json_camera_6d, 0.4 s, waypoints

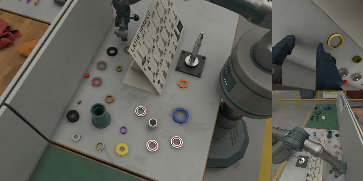R -66 -297 1376, 0 54 84, -1 84 -54, 64. Base. Camera 1116, 1 -46 -89
{"arm": {"position": [-0.066, -0.297, 1.376], "rotation": [1.000, 0.009, -0.006, -0.011, 0.844, -0.536], "gripper": 0.064}, "base": [0.000, 0.000, 0.000]}

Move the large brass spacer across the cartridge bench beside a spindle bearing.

{"arm": {"position": [-0.044, -0.217, 1.336], "rotation": [0.984, 0.157, -0.083, -0.177, 0.831, -0.527], "gripper": 0.064}, "base": [0.000, 0.000, 0.000]}
